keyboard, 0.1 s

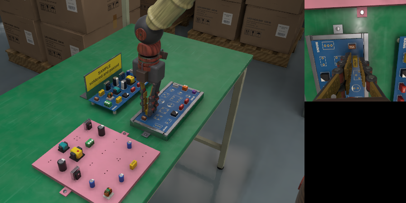R -6 610 785, 0 100 0, -85 0 53, 17. Camera 659, 1 60 80, 100 -1 0

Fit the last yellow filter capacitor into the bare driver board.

> r4
